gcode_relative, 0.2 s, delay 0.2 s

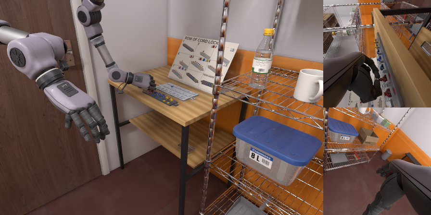R 167 -271 969, 0 0 -100, 100 0 0, 96, tips 15 -12 123, 26 105 124, 5 106 125, -16 106 122, -40 102 103. L 91 372 836, 28 81 -51, -96 25 -13, 0, tips 15 -37 109, 21 -53 110, 5 -44 68, -12 -41 60, -27 -39 54. Base. Camera 528 -640 1273, -32 83 -45, 94 35 -1

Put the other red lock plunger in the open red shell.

T2 G91 G1 X0.0 Y-0.1 Z-2.1
